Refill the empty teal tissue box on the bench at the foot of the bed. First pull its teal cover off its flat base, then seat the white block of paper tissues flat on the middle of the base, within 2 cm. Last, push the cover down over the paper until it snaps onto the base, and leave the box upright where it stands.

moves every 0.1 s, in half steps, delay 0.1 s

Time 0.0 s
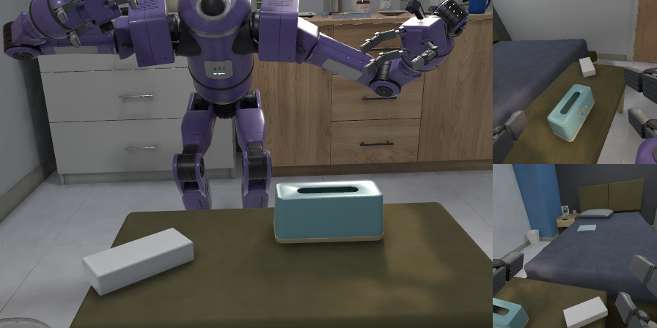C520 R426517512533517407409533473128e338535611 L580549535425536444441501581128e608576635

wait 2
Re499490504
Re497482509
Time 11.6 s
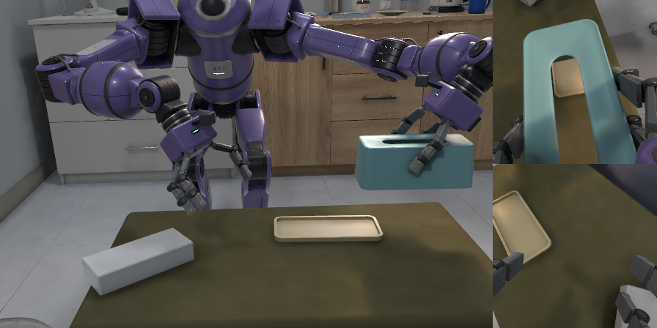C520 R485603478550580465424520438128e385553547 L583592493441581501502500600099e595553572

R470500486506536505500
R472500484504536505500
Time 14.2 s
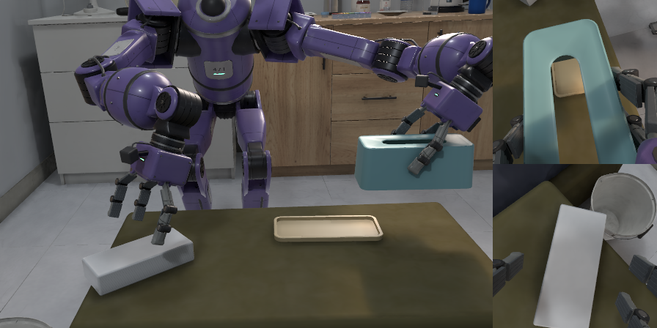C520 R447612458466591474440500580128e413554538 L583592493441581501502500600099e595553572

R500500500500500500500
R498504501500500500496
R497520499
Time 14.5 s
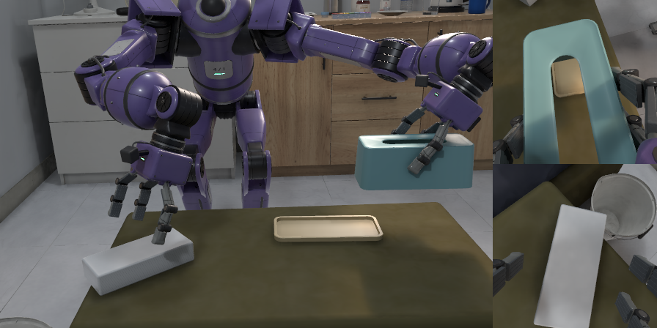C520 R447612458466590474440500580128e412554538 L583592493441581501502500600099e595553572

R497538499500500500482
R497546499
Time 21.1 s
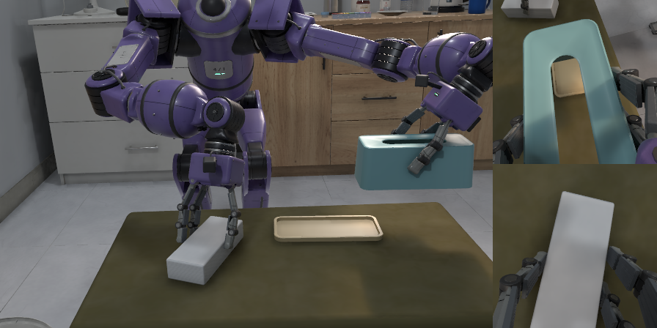C520 R478622468485591460407500536075e417561539 L583592493441581501502500600099e595553572

hold
hold
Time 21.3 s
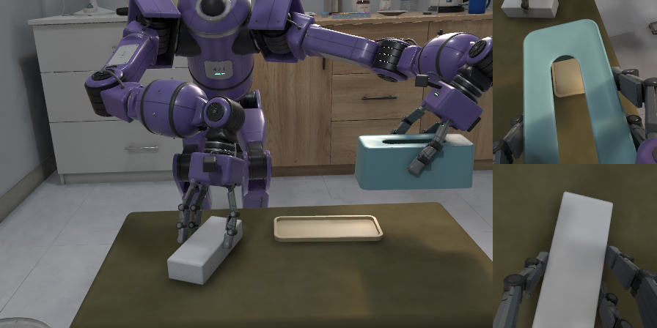C520 R478622468485591460407500536073e417561539 L583592493441581501502500600099e595553572

hold
R503482501500500500490
R508462504500498500500
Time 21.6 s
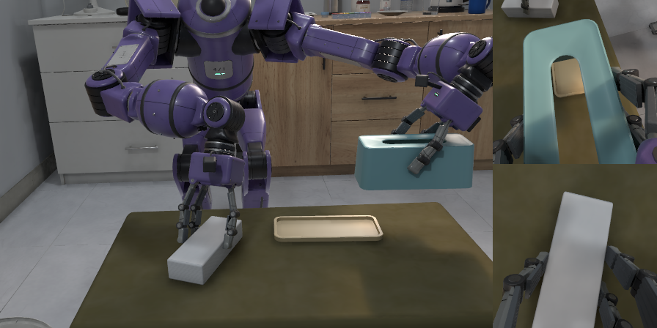C520 R478621468485591460406500535073e417561539 L583592493441581501502500600099e595553572

R521450508500488500500
R535456512500476500500
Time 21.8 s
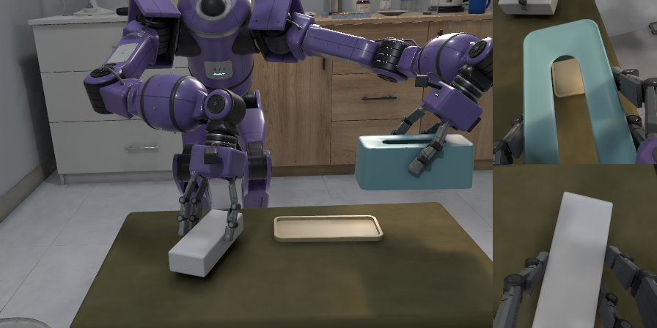C520 R481615469486591460405500532072e417558538 L583592493441581501502500600099e595553572

R540470513500468500500
R540486513500464500500
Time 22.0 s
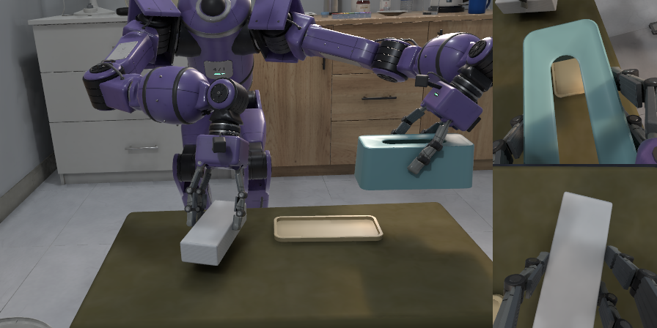C520 R485612471491590458402500520072e417557538 L583592493441581501502500600099e595553572

R540498513500464500500
R538500513500466500500
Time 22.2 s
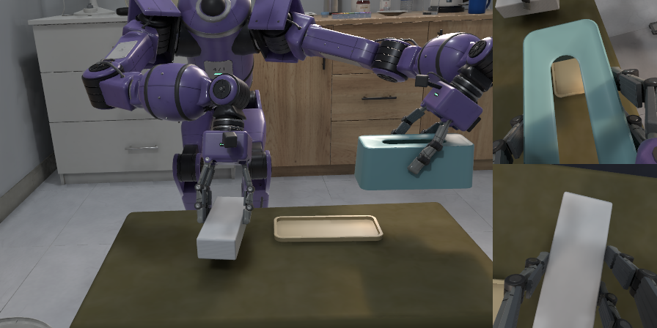C520 R489611472497590457400499506072e417557538 L583592493441581501502500600099e595553572

R538500515500464500500
R538500515500464500500
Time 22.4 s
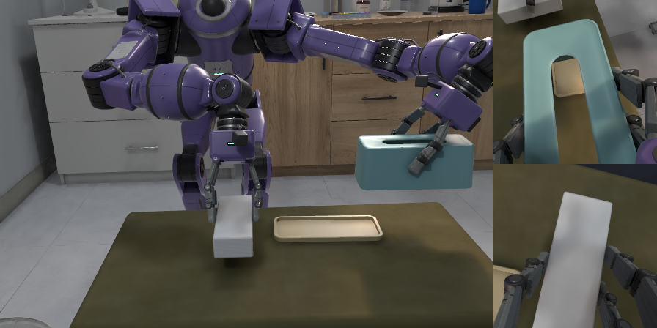C520 R493611473501590457400499496072e417557538 L583592493441581501502500600099e595553572

R538500513502464499500
R540498513502464499500
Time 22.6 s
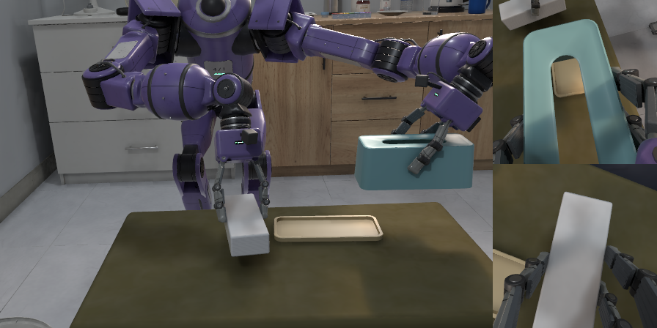C520 R497612475507591458402499482072e416557538 L583592493441581501502500600099e595553572

R540498513499466498500
R538500515499466498500
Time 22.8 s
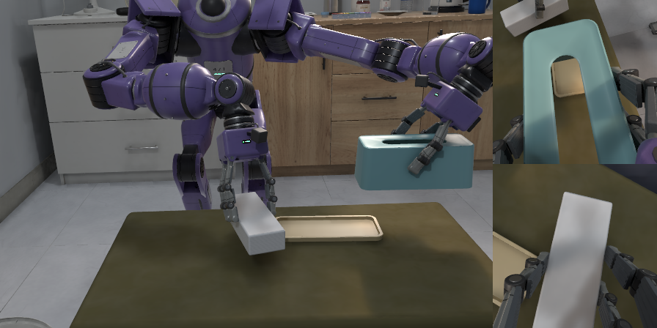C520 R502611477514591460406499466072e417557537 L583592493441581501502500600099e595553572

R538500515500464500500
R538500515500464500500
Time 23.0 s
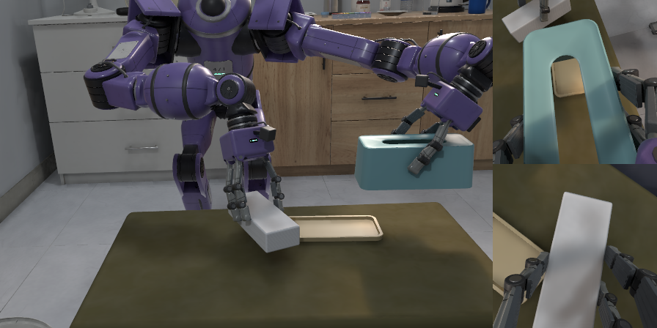C520 R506612478519591462412499453072e418557537 L583592493441581501502500600099e595553572

R538498515500464500500e513516502
R538498513500464500500
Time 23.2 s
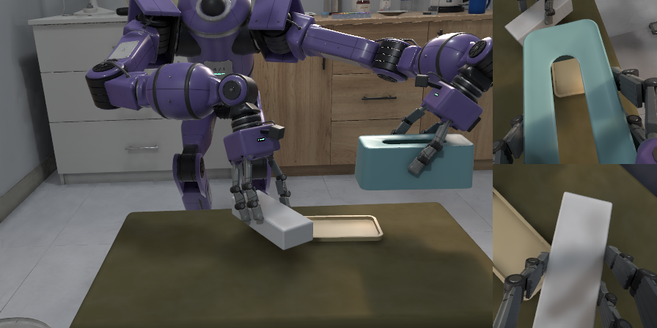C520 R511611480524591465419499441072e419558538 L583592493441581501502500600099e595553572

R538500513500466500500
R538500515499466498500
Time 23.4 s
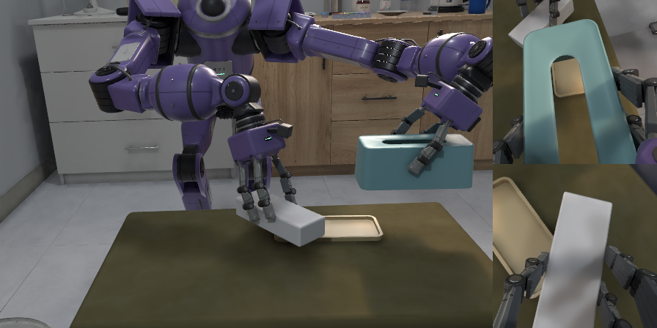C520 R514611481527591468426499433072e420559538 L583592493441581501502500600099e595553572

R538500515499464498500
R538500513500464500500
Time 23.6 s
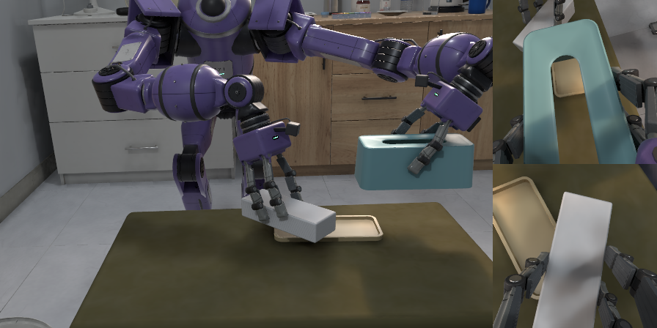C520 R519612483533590473438499421072e423559537 L583592493441581501502500600099e595553572

R538498515502466499500
R538498515500466500500
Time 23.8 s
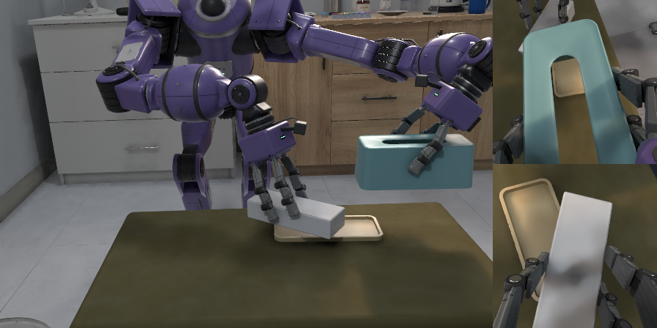C520 R524612485536591479449500414072e426559537 L583592493441581501502500600099e595553572

R538498513500464500500e532508502
R538500515500464500500e537518505
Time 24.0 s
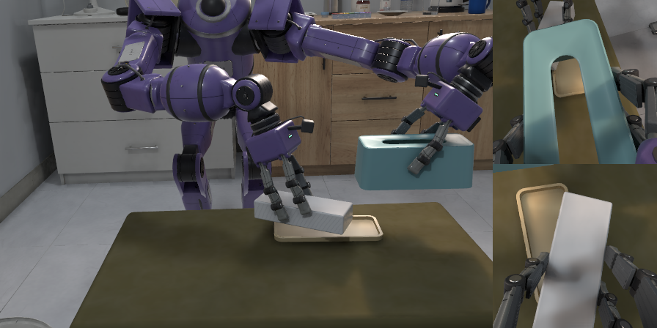C520 R528611487539591484462500408072e430559537 L583592493441581501502500600099e595553572

R536500516500466500500e537512505
R536500514500468500500e539502504
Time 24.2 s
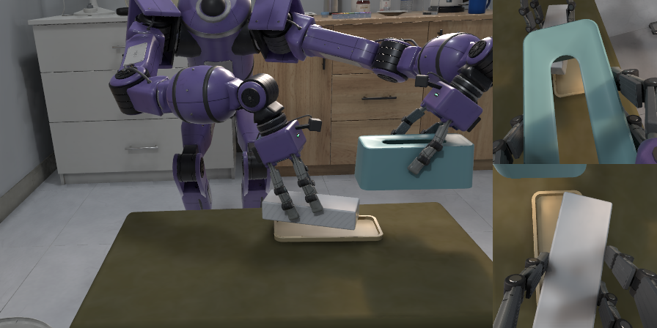C520 R532612488540591489475500403072e434561538 L583592493441581501502500600099e595553572

R535502512500468500500e542504506
R531510513498472501500
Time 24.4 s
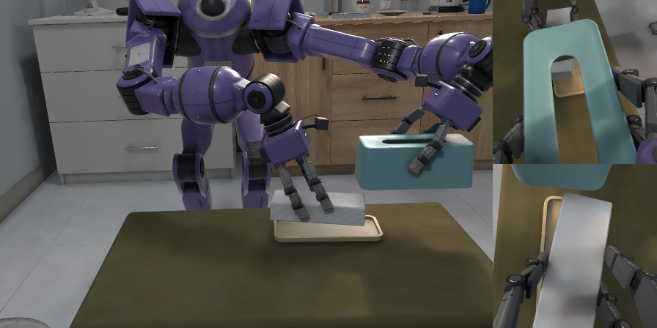C520 R536612490542591495487500401072e439561539 L583592493441581501502500600099e595553572

R519520509498482501500
R509522503499490498500
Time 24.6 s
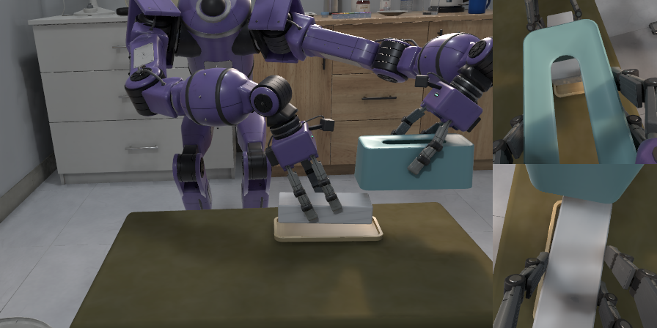C520 R538614491541591497495500400072e442562539 L583592493441581501502500600099e595553572

R503516501
hold
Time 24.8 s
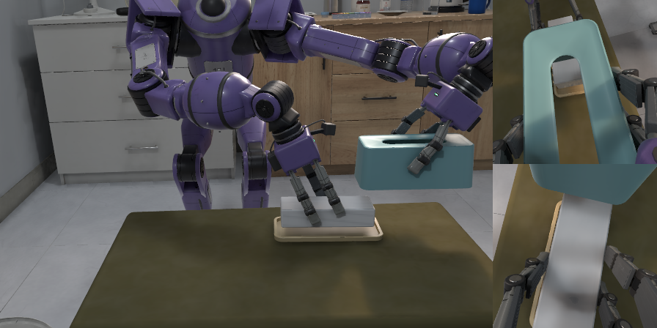C520 R539616491542591498497500400072e443563539 L583592493441581501502500600099e595553572

hold
hold
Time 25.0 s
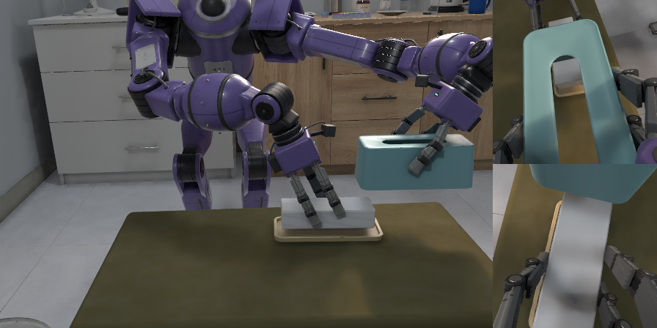C520 R539616491542591498497500400072e443563539 L583592493441581501502500600099e595553572

R500512500
R500522500
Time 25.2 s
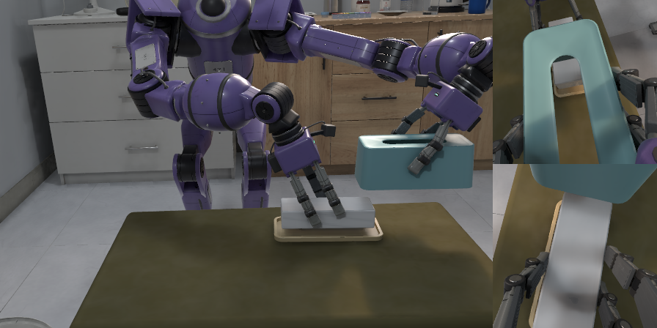C520 R539617491542591498497500400072e443563540 L583592493441581501502500600099e595553572

R500524500
R499518498500500500500
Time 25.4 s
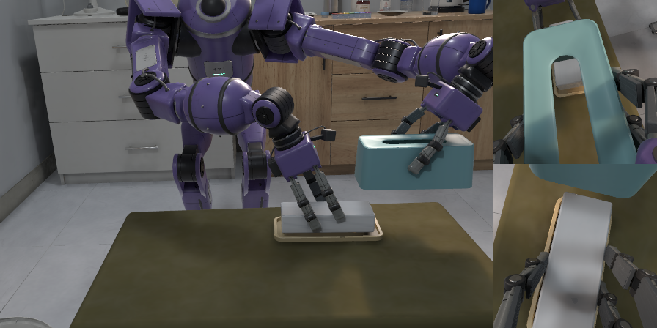C520 R539620491542591498497500400072e443564540 L583592493441581501502500600099e595553572

hold
hold
